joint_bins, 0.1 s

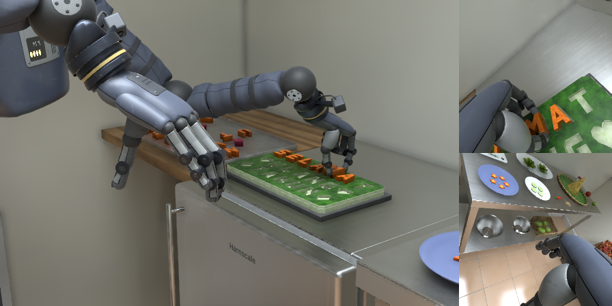R joints -6 104 2 122 75 -49 43, 473 -386 252, 0 0 -100, 100 0 0, 96, tips 15 -12 123, 21 106 124, 4 106 125, -13 107 122, -28 104 102. L joints 36 20 -25 79 -2 -88 61, 638 305 48, -1 -1 -100, -69 -72 1, 19, tips 15 -23 124, 15 -69 125, 7 -45 63, -10 -42 56, -22 -41 51. Torso joints 772. Base. Camera 696 -1068 510, -20 93 -30, 98 21 -2

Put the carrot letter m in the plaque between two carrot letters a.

127 129 129 128 128 128 128 255 128 128 128 128 128 128 128 128 128 128 128 128 128 128 128 128 128 128 127 128 129 128 11 128 128 128 128 128 128 128 128 128 128 128 128 128 128 128 128 128 128 128
